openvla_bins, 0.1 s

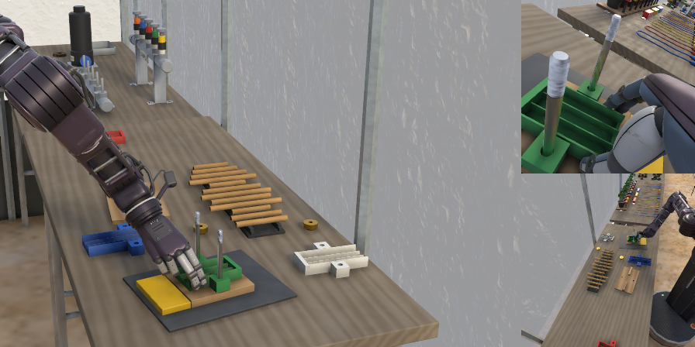R -122 173 1355, 31 83 47, 52 27 -81, 52, tips 13 9 105, 20 74 107, 5 73 106, -9 36 47, -19 35 43. Base. Camera 676, 2 -94 -35

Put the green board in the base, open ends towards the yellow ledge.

128 128 128 128 128 128 119 128 123 130 129 130 127 128 132 129 128 128 128 128 128 128 128 128 128
